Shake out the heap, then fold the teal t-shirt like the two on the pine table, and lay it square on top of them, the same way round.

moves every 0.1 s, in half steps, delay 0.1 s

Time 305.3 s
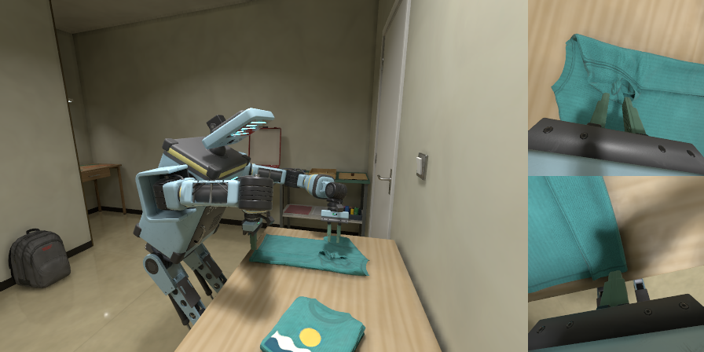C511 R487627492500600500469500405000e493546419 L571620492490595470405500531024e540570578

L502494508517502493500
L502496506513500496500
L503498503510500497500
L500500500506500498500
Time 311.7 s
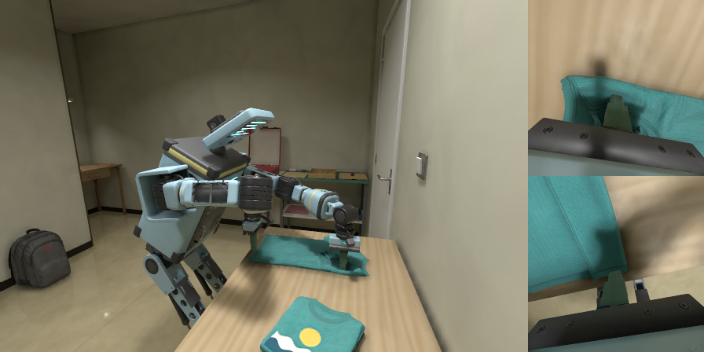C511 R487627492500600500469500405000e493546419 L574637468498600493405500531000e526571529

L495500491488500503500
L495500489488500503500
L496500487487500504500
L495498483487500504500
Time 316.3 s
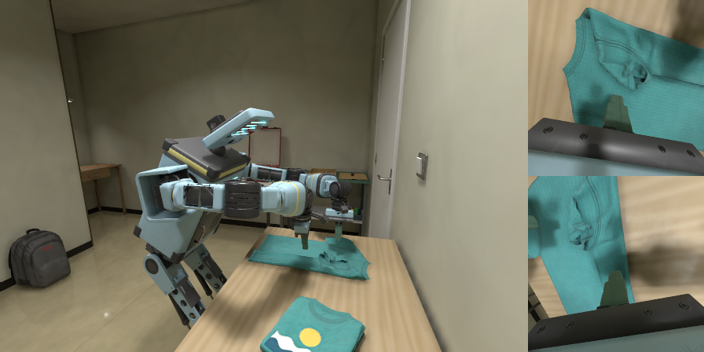C511 R541617472511598515471518406000e485546406 L577620495493598480405500531000e540569572

R590522479506500492500 L508502523497500503500
R588524482507500494500 L510502522497500503500
R579526484505500495500 L509504518
R565524488503500495500 L506504515498500501500
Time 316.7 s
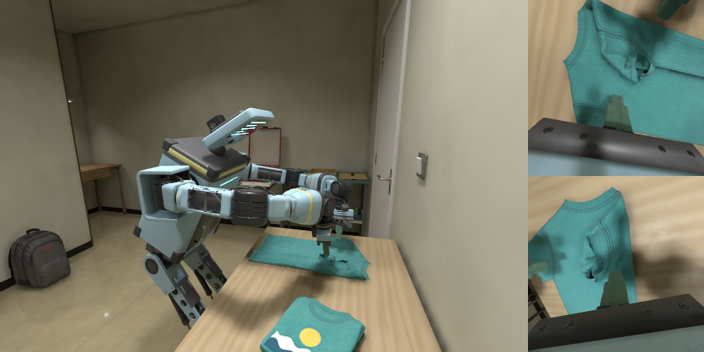C511 R560622467515597519471523407000e490553412 L579621499492597477405499531000e540570576

R546518493 L503502512
R528510496501500498500 L502500508e500494508
R512504499
hold
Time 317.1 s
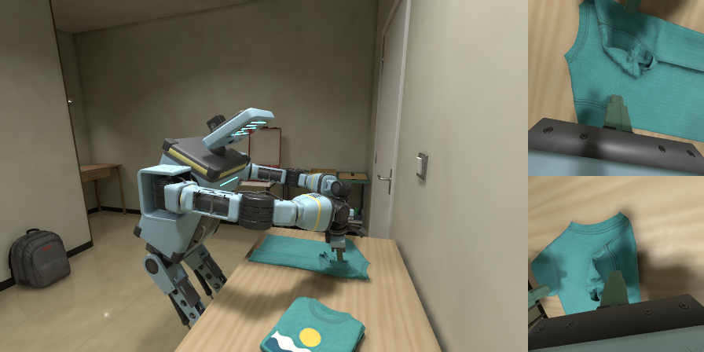C511 R571626466517596521472525407000e493558419 L580622502492597476405499531000e540570578

hold
R500500500
L500502500
R500502500 L500506500
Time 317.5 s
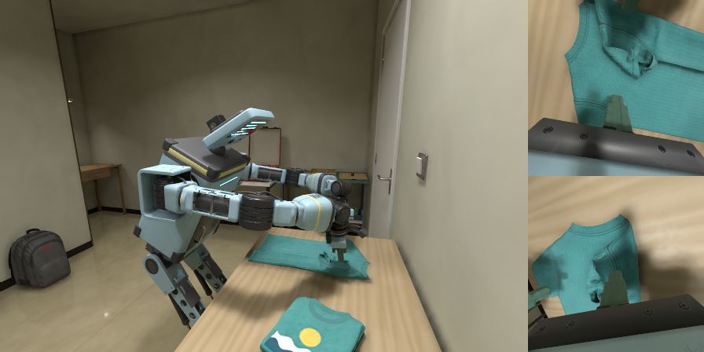C511 R571626465517596521472525407000e493559419 L580621502492597476405499531000e540569578

R500506500 L500510500498500501500
R500512500498500501500 L500520500
R499518498496500501500 L502530501
R499522498496500501500 L502540499
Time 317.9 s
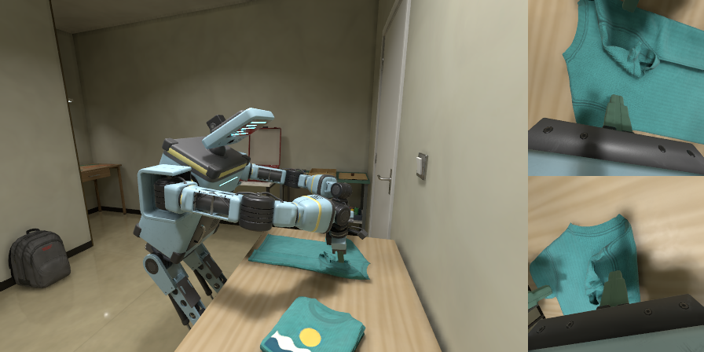C511 R571628465517596520472525407000e494559419 L580625502491597476405499531000e540571578

R499524498496500501500 L500542500
R499524498496500499500 L500540500499500498500
R498520499496500499500e504500505 L501532502
R498514499 L500524500
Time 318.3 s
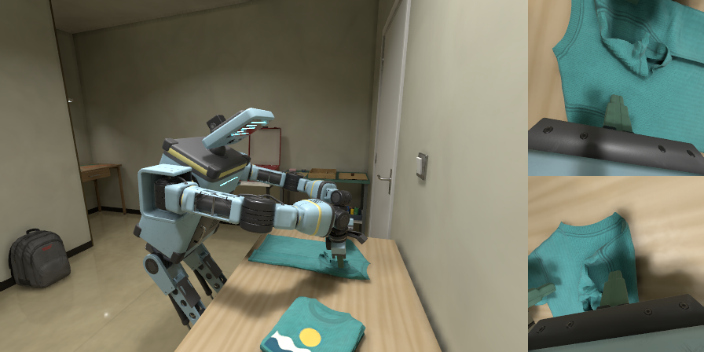C511 R571633465517597517472522406000e494561421 L581633502492597475405500531000e539575578

R500506500 L500514500
R500504500 L500506500
hold
R500500500
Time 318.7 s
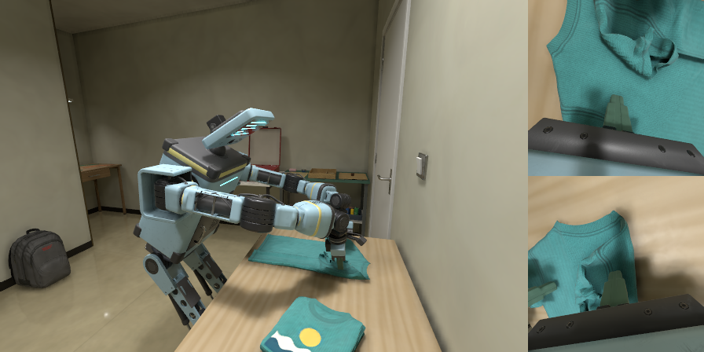C511 R570635465517597517472521406000e494561421 L581636502492597475405500531000e538577577

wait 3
L499502498
L499504498
L499506498
hold
L500504500
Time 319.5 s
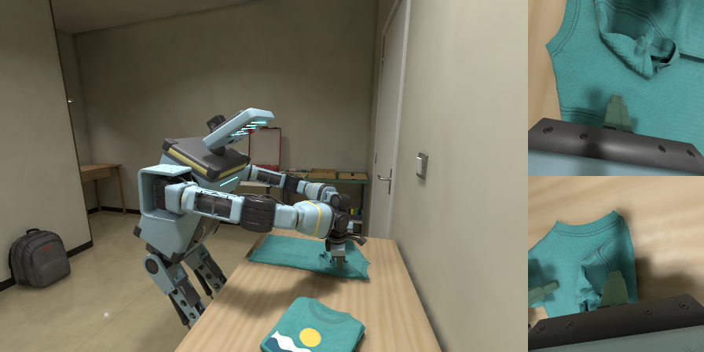C511 R570635465517597517472521406000e494561421 L581637502492597475405500531000e538577577

L500504500
L499504498
L499504498
hold
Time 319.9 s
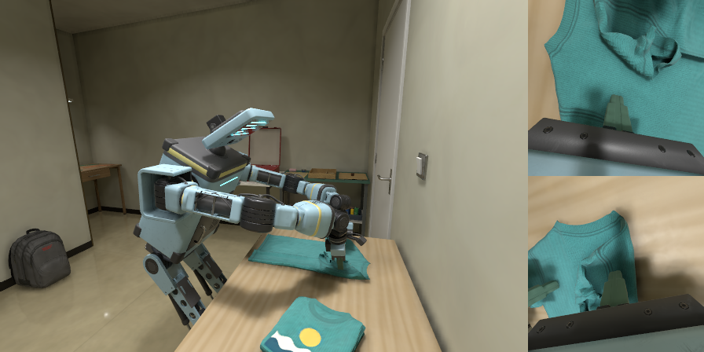C511 R570635465517597517472521406000e494561421 L581637502492597475405500531000e538577577

L500506500
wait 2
R500506500501502502500
R500510500 L500504500
R500512500
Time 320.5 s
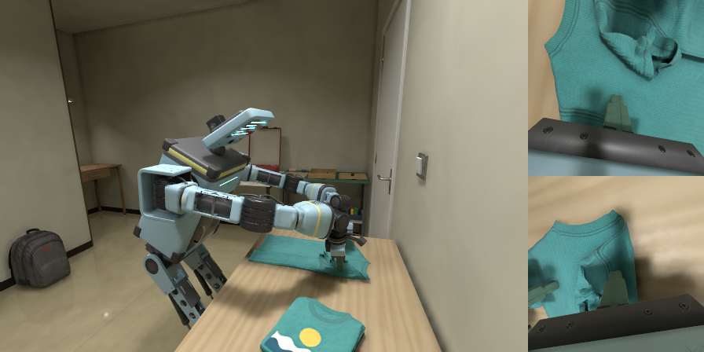C511 R570635465516597517471521407000e494561422 L581637502492597475405500531000e538577577

R501510498
R501508498498500501500
R500504500
hold
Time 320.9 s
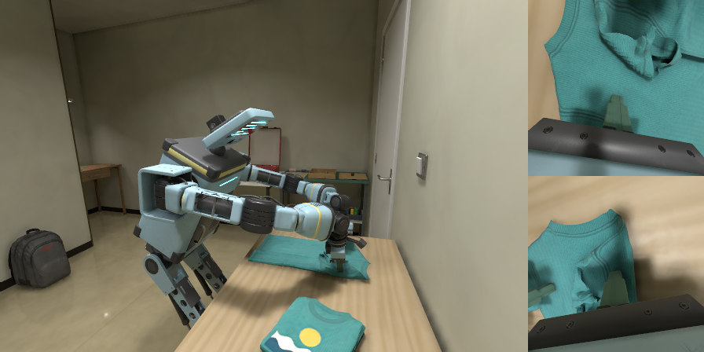C511 R570637465516597516471520406000e495563422 L581637502492597475405500531000e538577577

hold
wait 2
R501500498
R498500494
R497500490
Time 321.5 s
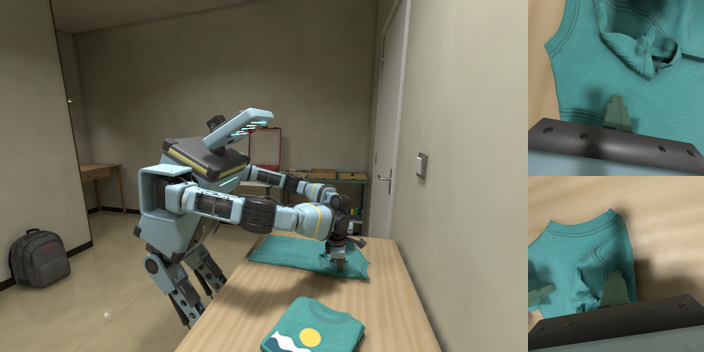C511 R570637465516597516471520406000e495563422 L581637502492597475405500531000e538577577

R497500488502500499500
R496500487
R496502487
R496502487
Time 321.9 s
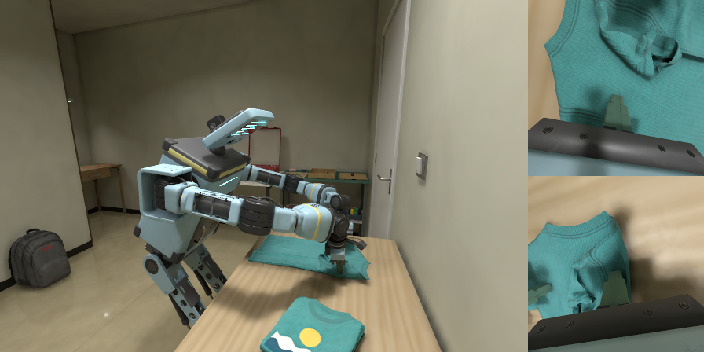C511 R569637462516597517471521407000e494563420 L581637502492597475405500531000e538577577

R494500487
R496500487
R496500487
R497502490
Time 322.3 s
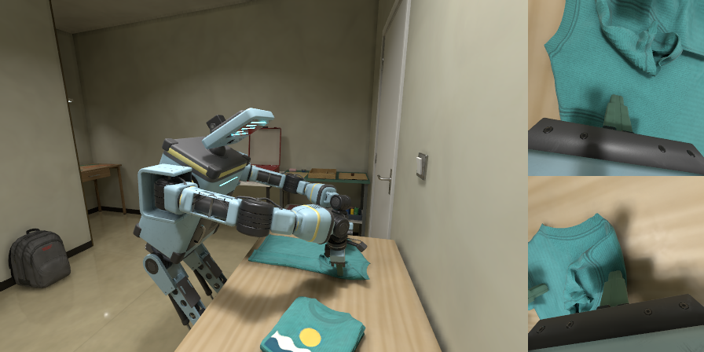C511 R569637459517597517471521407000e492562418 L581637502492597475405500531000e538577577

R498500494
R499500496
hold
hold
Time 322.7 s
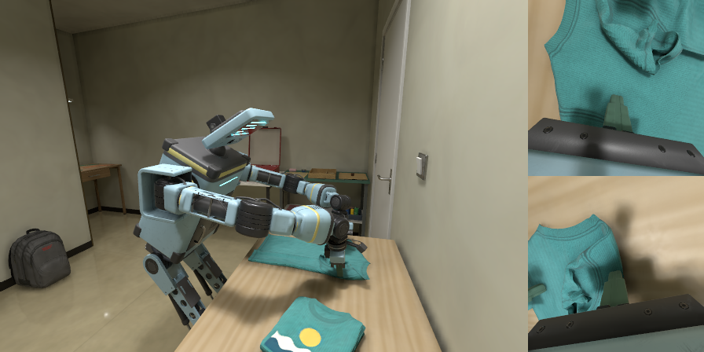C511 R568637458516597517471521407000e492562416 L581637502492597475405500531000e538577577

hold
R500494500500500500522 L500498500500500500540
R500486500 L500488500500500500540
R498474501 L501474502500500500537
R496466501 L502464506
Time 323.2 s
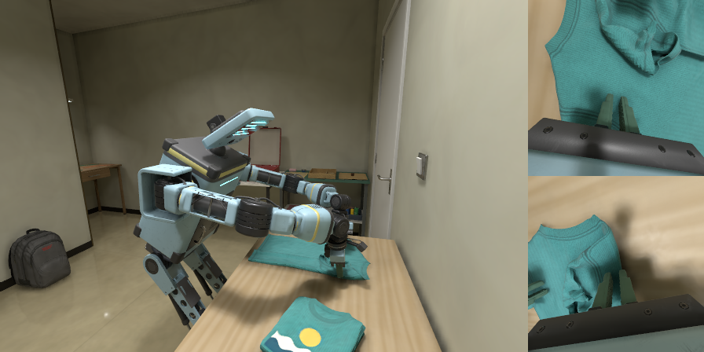C511 R568636458516597517471521407020e492562416 L581636502492597475405500531019e538577577

R497470503502508501500 L503464510501492502500
R495484504507518504500 L502470514503482503500
R491492507510526506500 L503474520503476503500
R491490505510530506500 L504474524503474503500
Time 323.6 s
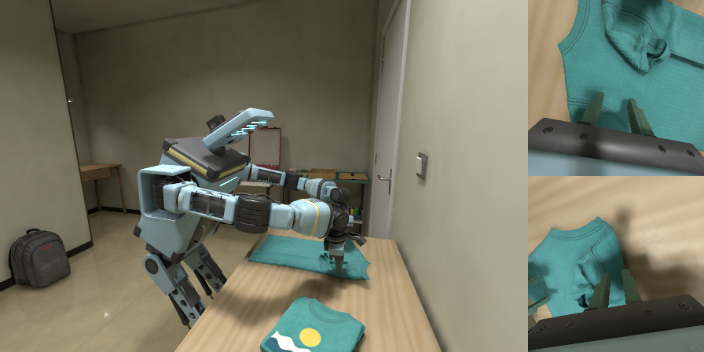C511 R567630458516597518465523409022e491559414 L581629504493597476403499525042e539574580

R491488505511530503500 L506474528505472503500
R490490507511530503500 L504476530505472503500
R490494507512532505500 L505480532504470505500
R490494507512532505500 L505484532504470505500
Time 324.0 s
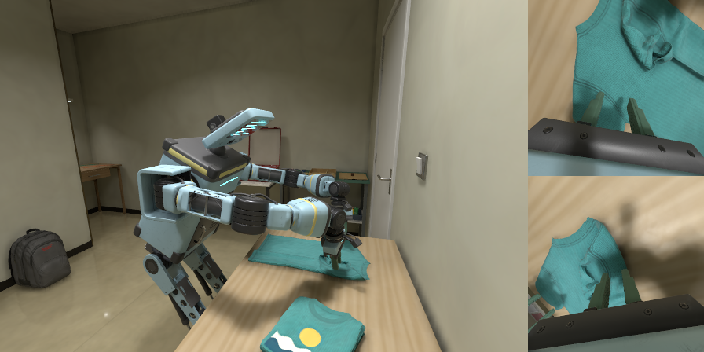C511 R565628459518596522445528422022e489558411 L582624510496597477400497504042e539572585

R490496507512530505500 L505488532505472503500e499486525
R491496505512530505500 L505490532505472503500
R491498505512532505500e490492486 L504492530503472503500
R491500507511530503500 L504494528504470505500
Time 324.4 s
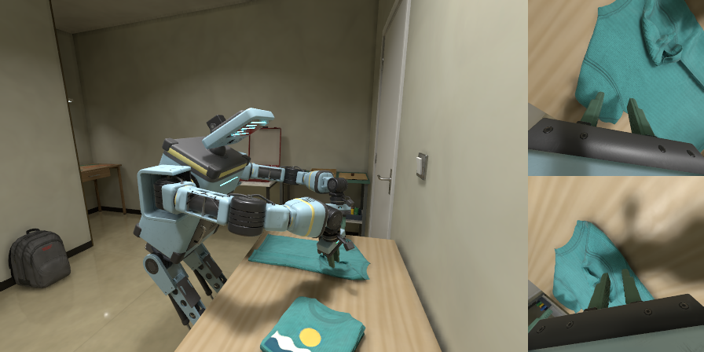C511 R563627461520595526427532440022e487557408 L583621517498598480402494482042e539569591

R493500506511528503500 L505496526504470505500
R495500505510526506500 L506496523504470505500
R493502506510522506500 L504498522504468505500
R493504506510518506500 L503500520501468504500
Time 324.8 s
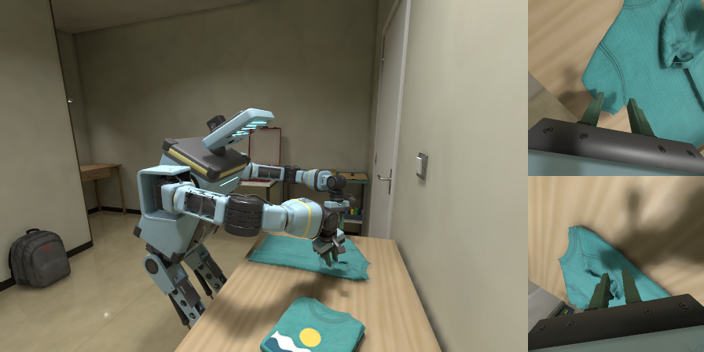C511 R561627462523593529415533460022e485557406 L584619522499598481409492460042e538569595

R495506505508518506500 L503500518501468504500
R496506507507518504500 L505500519502466506500
R496508507507516504500 L505500517502468506500
R495510505508518506500 L505500517502468506500e497494511
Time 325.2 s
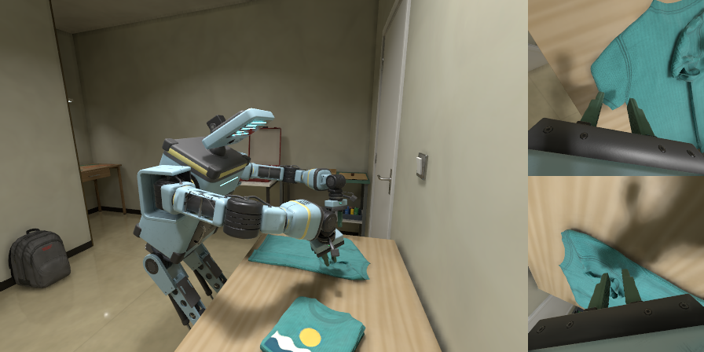C511 R560628464523592531409532474022e485557405 L585619527500598482422489439042e537569597

R498512507508518506500 L502498516502466506500e497494511
R498514507508518506500 L505498517502466506500e498496509
R498514507508518506500 L504502515502468506500e496500509
R498514507507516504500 L504500513502470506500e498498507
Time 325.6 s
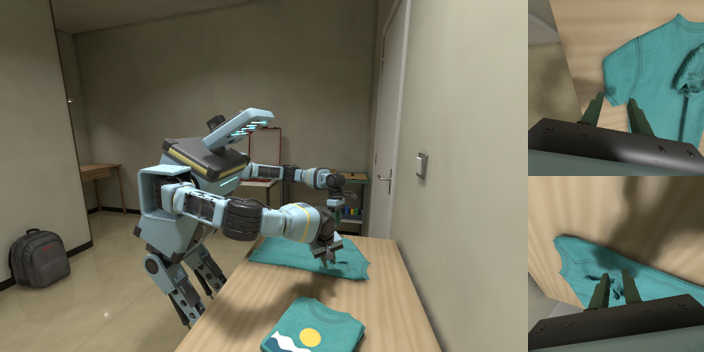C511 R559630465523591534405529489022e484559405 L586619530500599483440487421042e537568600

R498514507507516504500 L501500512501472504500
R498514507505514505500 L503500510501474504500
R500512506505510503500 L502500508501480504500
R501510504504508501500 L502500506501484502500
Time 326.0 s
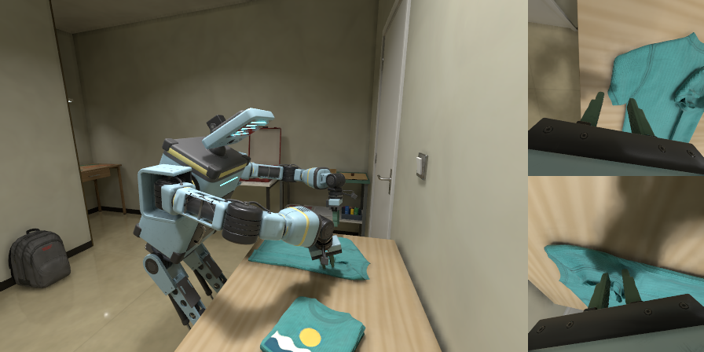C511 R559633466524590535403525502022e484561405 L586619533500599484460486410042e536568601

R500506500502506501500 L501500504501490502500
R500504500501504502500 L501500502501494502500
hold
hold
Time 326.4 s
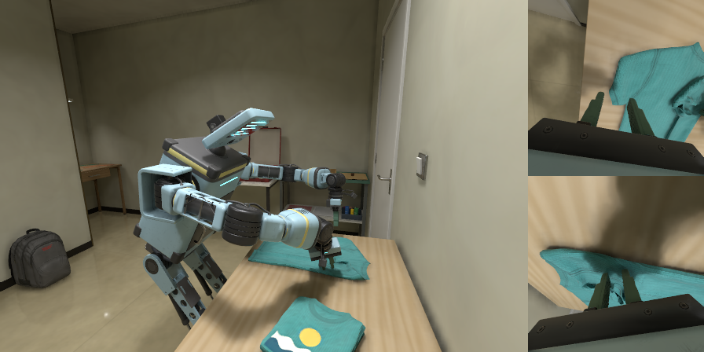C511 R559635467525590536403524507022e484562405 L587619534500599485468486406042e536568601

hold
R501500502
R502502506
R505502511
R508504514
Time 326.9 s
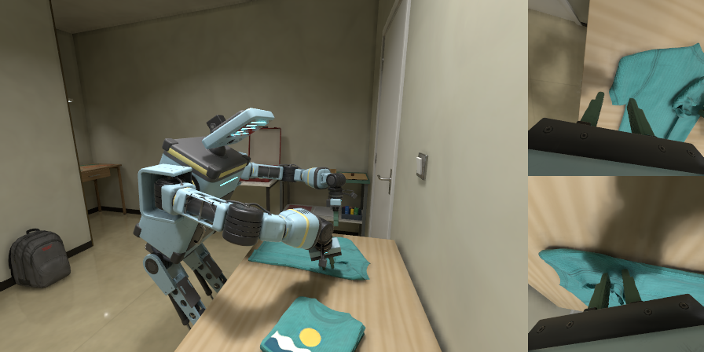C511 R559635468525590536403524507022e485562405 L587619534500599485468486406042e536568601

R512504520
R515502523
R515500523
R515500523
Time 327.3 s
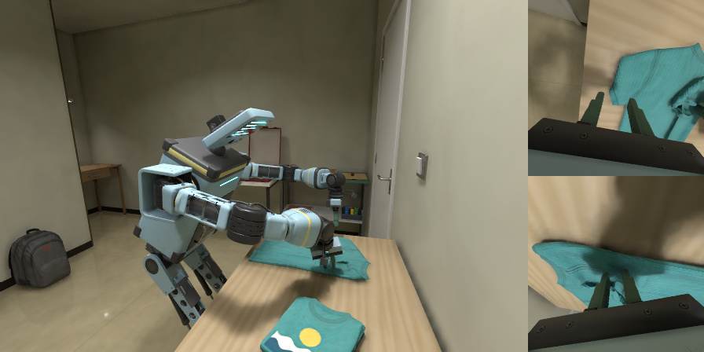C511 R562636471525590536403524507022e487563409 L587619534500599485468486406042e536568601

R517500522
R517500522
R515500523
R517500522
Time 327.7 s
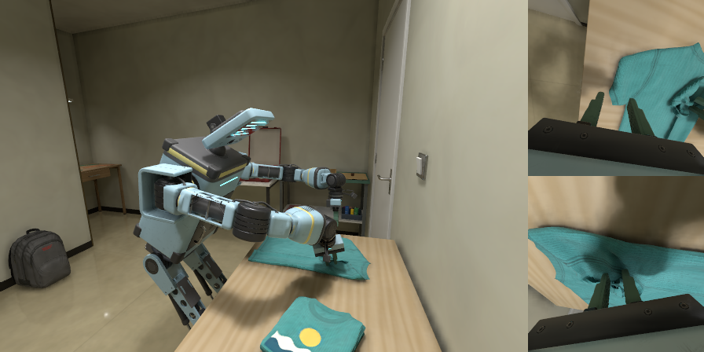C511 R565636476525590536403524507022e490564414 L587619534500599485468486406042e536568601

R517498524
R517500522
R517500522
R516500520
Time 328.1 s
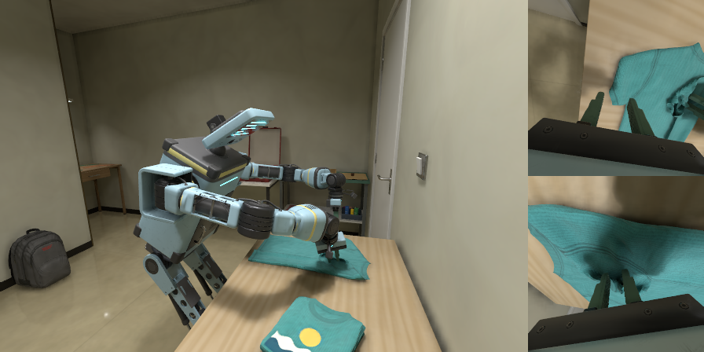C511 R569636482525590536403524507022e493565420 L587619534500599485468486406042e536568601

R516498520
R517498522
R519498522499500498500
R517496524
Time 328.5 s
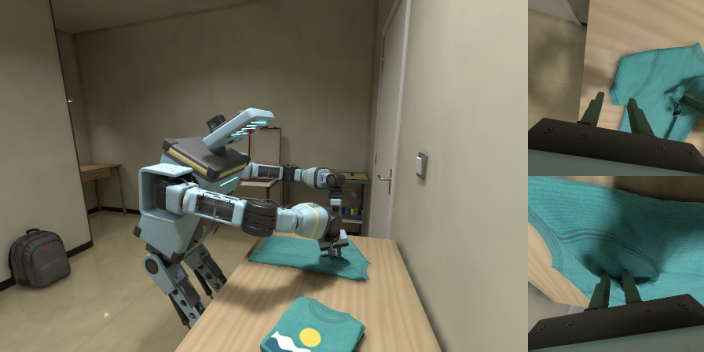C511 R572636486525590536403524507022e496566426 L587619534500599485468486406042e536568601

R517494524
R517492522
R513488517
R510486512
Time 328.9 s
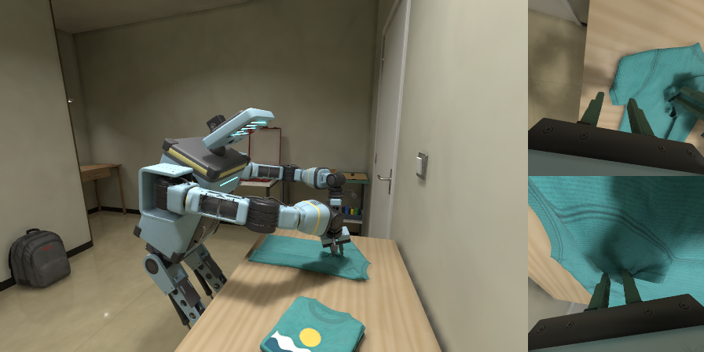C511 R576634491525590536403524507022e498566432 L587619534500599485468486406042e536568601

R507480509
R505476509
R504476507
R501480504
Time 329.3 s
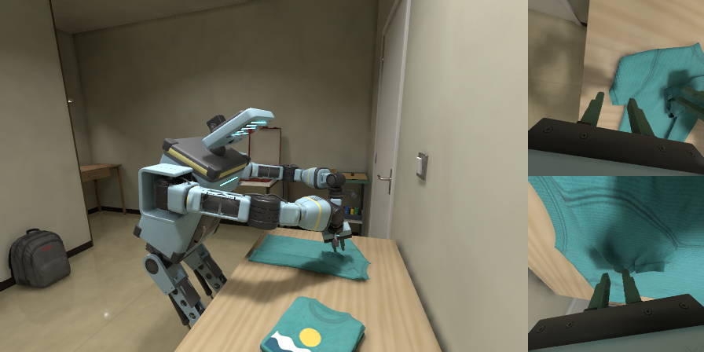C511 R577630494525590536403524507022e499564434 L587619534500599485468486406042e536568601

R501484502
R502488499
hold
hold
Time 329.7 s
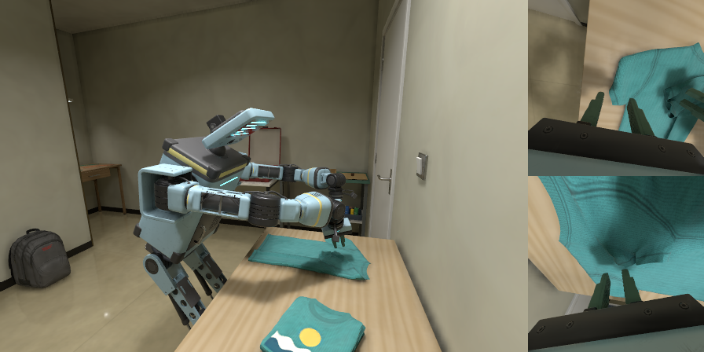C511 R578627494525590536403524507022e499562434 L587619534500599485468486406042e536568601

hold
R489492499496494501500e501484498
R480484495488490503500
R473476491483486505500
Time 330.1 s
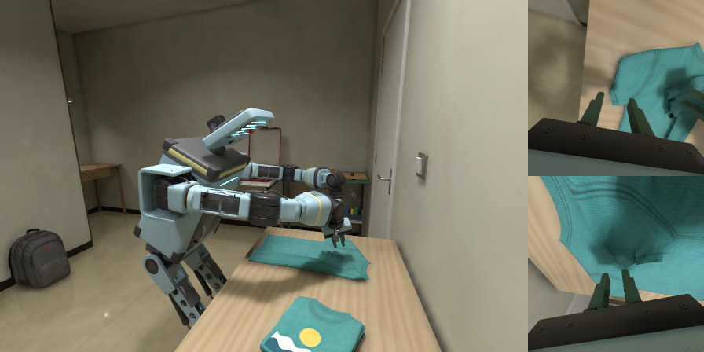C511 R577626494524590535403524505022e499561434 L587619534500599485468486406042e536568601

R466472491479484506500
R466468491476482504500
R466468491476482504500
R471474492481486505500
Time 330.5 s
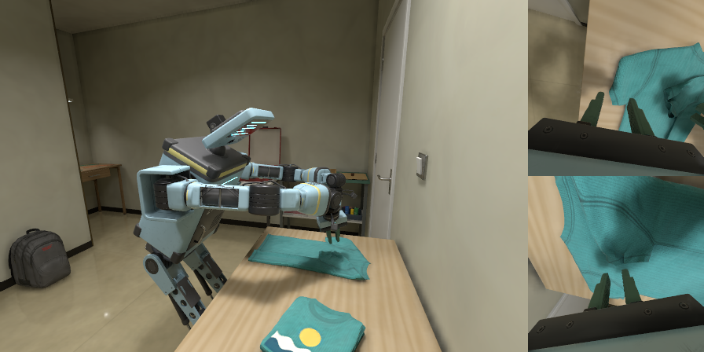C511 R570620492518595524403521490022e499553434 L587619534500599485468486406042e536568601

R478480494485490504500
R487490497492494502500
R496496499
hold
